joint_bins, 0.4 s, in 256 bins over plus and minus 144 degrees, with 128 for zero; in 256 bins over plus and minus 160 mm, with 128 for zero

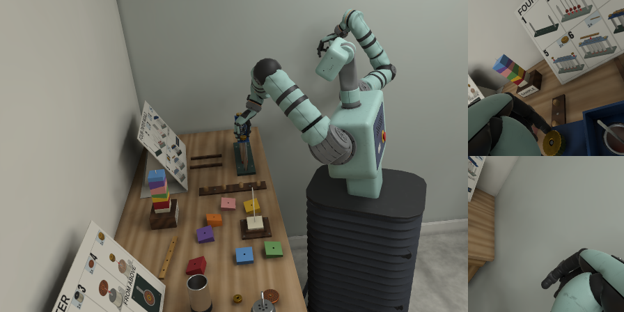R joints 143 136 -75 116 151 -133 75, 259 -485 1251, 12 6 -99, 97 -24 10, 23, tips 12 15 104, 13 64 105, 5 36 62. L joints 145 24 -120 95 146 -98 168, 463 27 1053, 0 0 -100, -47 -88 0, 20, tips 13 -17 104, 13 -62 105, 5 -37 62. Torso joints 223. Base. Camera -176 1335 1748, 41 -78 -47, -90 -42 -9

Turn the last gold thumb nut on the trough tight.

128 128 128 128 128 128 128 73 128 128 128 128 128 128 128 128 128 128 128 128 128 128 128 128 20 128 119 127 129 136 127 128 128 127 128 128 128 128
